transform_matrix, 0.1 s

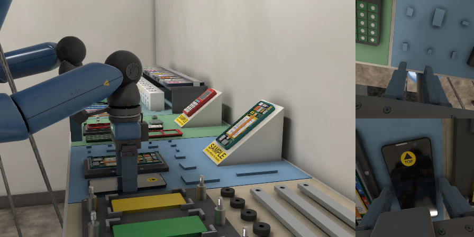R 291 -117 15, 0 0 -100, 5 -100 0, 84. L 186 162 39, 0 0 -100, 1 -100 0, 30. Base. Camera 224 -891 314, 22 95 -22, 97 -23 0
right matrix: 0.999 0.046 -0.004 0.291 0.046 -0.999 0.001 -0.117 -0.004 -0.001 -1.000 0.015; gripper: 0.084
left matrix: 1.000 0.012 0.001 0.186 0.012 -1.000 -0.004 0.162 0.001 0.004 -1.000 0.039; gripper: 0.030
base: 0.000 0.000 0.000

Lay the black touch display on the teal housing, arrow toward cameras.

right matrix: 0.999 0.046 -0.003 0.291 0.046 -0.999 0.001 -0.117 -0.003 -0.001 -1.000 0.013
